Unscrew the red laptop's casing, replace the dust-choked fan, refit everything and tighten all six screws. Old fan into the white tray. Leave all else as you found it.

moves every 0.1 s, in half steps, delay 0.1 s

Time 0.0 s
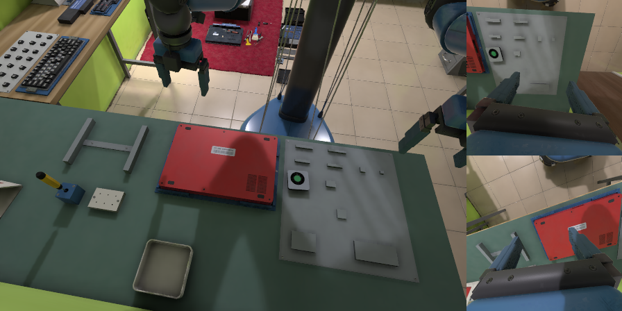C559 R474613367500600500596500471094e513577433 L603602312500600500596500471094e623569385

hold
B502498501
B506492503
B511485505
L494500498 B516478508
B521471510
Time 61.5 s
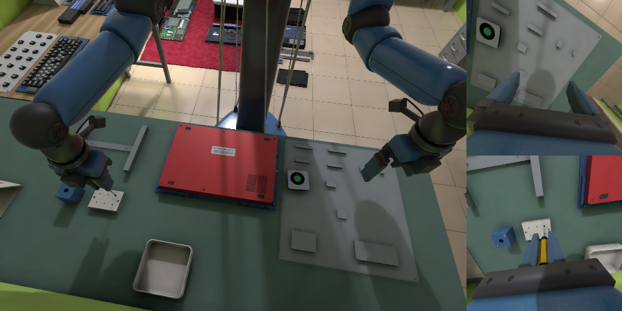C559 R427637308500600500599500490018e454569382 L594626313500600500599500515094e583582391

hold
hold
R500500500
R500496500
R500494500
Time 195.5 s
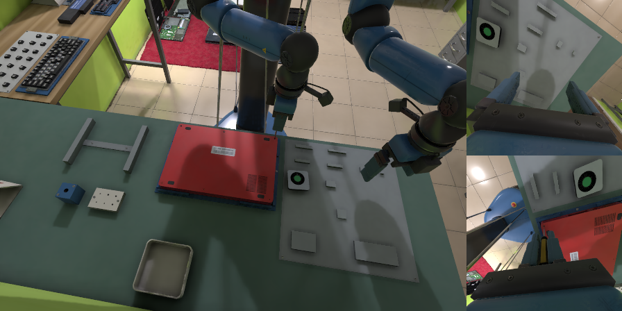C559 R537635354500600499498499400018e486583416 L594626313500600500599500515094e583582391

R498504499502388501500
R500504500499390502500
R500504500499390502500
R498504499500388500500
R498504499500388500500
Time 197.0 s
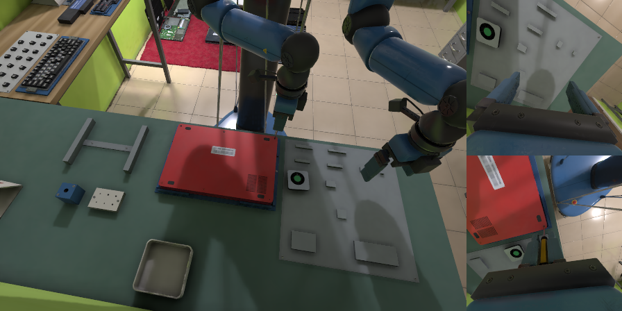C559 R537635354500600500513500599018e487583416 L594626313500600500599500515094e583582391

R500504500498388499500
R500504500498388499500
R500504500500390500500
R500504500500390500500
R500504500500388500500
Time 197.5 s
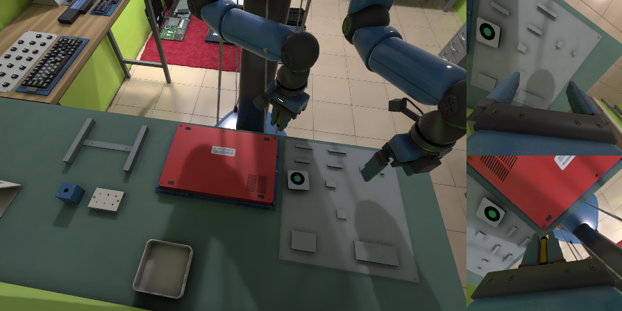C559 R537635355499600500415500553018e487583416 L594626313500600500599500515094e583582391

R500504500500388500500
R500504500500388500500
R498504499500396500500
R500504500501436498500
R500504500501476498500
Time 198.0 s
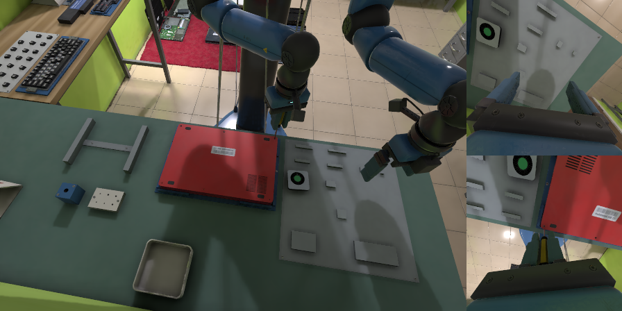C559 R537635355499600499409499460018e487583416 L594626313500600500599500515094e583582391

hold
hold
R499498502
R499494502500506500500
R500494500500546500500
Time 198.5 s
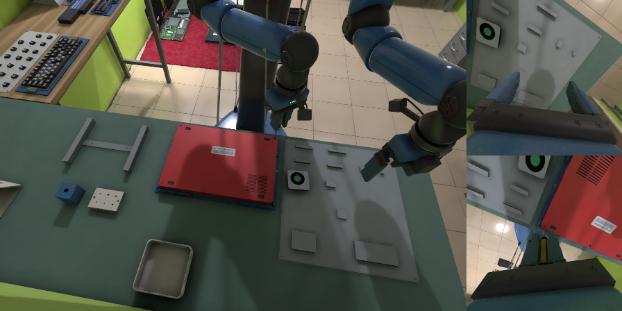C559 R537635355500600500410500456018e486584416 L594626313500600500599500515094e583582391

R502498501500588500500
R502500501500606500500
R500500500500608500500
R500498500500608500500
R501498498500608500500
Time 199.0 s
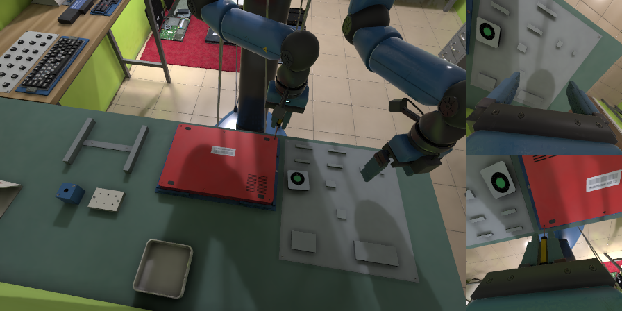C559 R537634355500600500404500529018e486583416 L594626313500600500599500515094e583582391

R503500499500610500500
R500500500500610500500
R500498500500610500500
R500498500500608500500
R500500500500608500500
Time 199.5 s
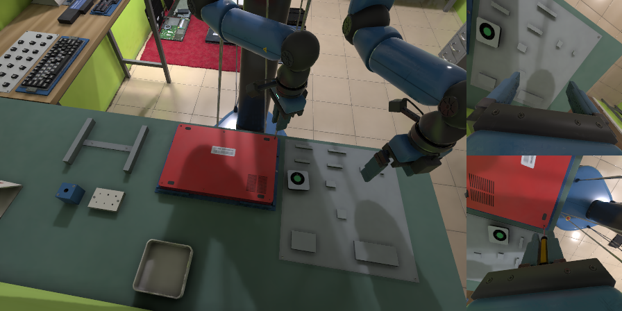C559 R537634354500600500488500599018e487583416 L594626313500600500599500515094e583582391

R500500500500608500500
R500500500500608500500
R500500500500610500500
R498500499500610500500
R498498499500608500500
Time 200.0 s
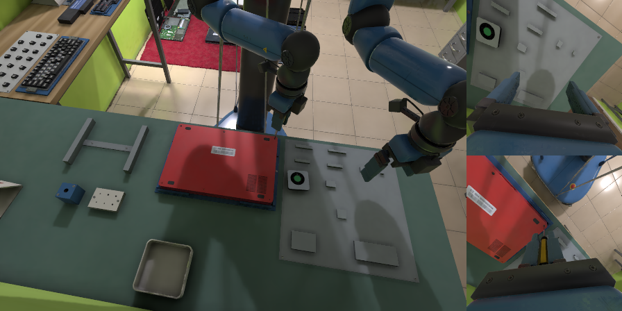C559 R537634354500600500579500561018e487583416 L594626313500600500599500515094e583582391

R500498500500610500500
R500500500498610499500
R500500500498610499500
R499500502500608500500
R497498501500608500500
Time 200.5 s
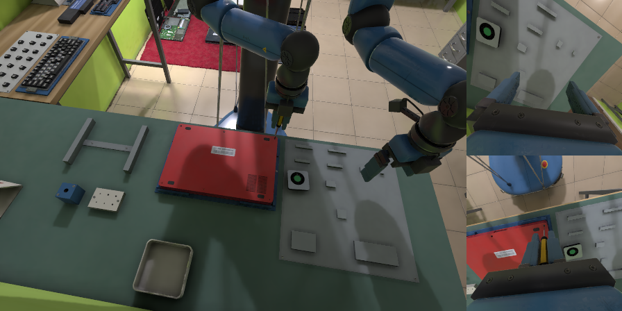C559 R537634354500600499596500472018e487583416 L594626313500600500599500515094e583582391

R498498499500610500500
R500500500500610500500
R499500502500610500500
R499500502498608499500
R499500502498608499500
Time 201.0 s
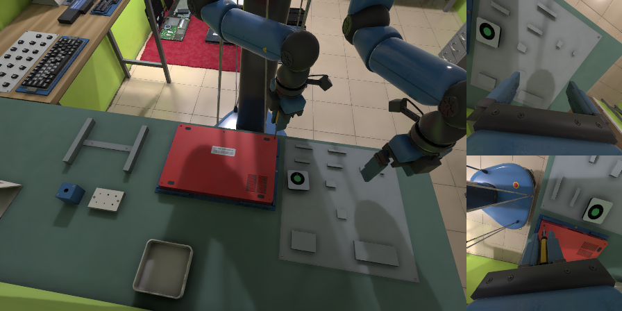C559 R537634354500600500524500403018e487583416 L594626313500600500599500515094e583582391

R501500503500610500500
R502502501500602500500
R500504500500562500500
R500506500500514500500
R500504500500458500500
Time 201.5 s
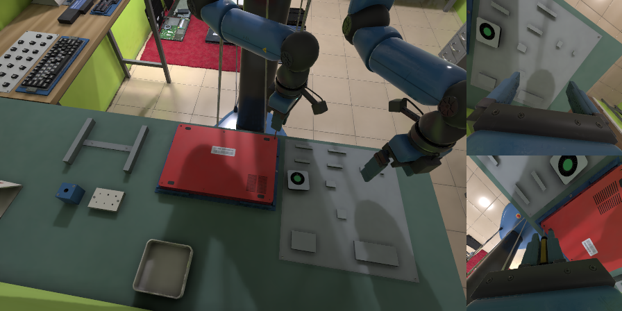C559 R537635354500600500439500421018e487583416 L595626313500600500599500515094e583582391

R500504500500412500500
R500504500500392500500
R500504500500390500500
R500504500500390500500
R500504500502388501500
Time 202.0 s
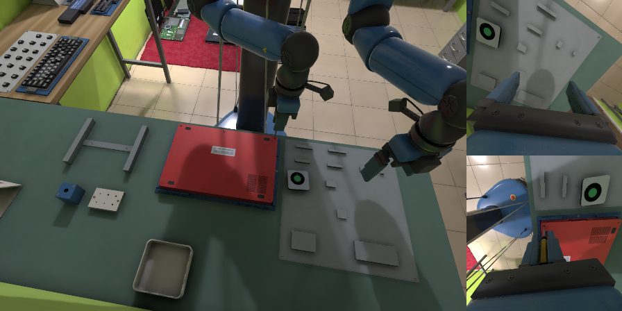C559 R537635354500600499519499402018e486583416 L594626313500600500599500515094e583582391

R500504500502388501500
R500504500502388501500
R500504500500388500500
R500504500500390500500
R500504500502390501500
